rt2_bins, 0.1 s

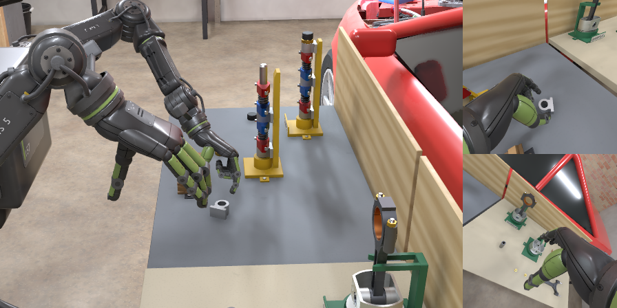R 398 -447 378, 0 0 -100, 100 0 0, 96, tips 15 -12 123, 21 106 124, 4 106 125, -13 107 122, -28 104 102. L 476 99 64, -8 -48 -87, -99 15 1, 32, tips 15 -15 124, 15 -79 125, 6 -44 74, -10 -40 66, -22 -39 60. Base. Camera 486 -1194 816, 1 89 -46, 100 -2 -2

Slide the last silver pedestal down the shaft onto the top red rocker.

0 128 128 128 128 128 128 0 128 128 128 128 128 128 128 128 128 128 128 128 128 128 128 129 128 127 127 128 124 171 128 128 128 128 128 128 128 128 128 128 128 128 128 128 128 128 128 128
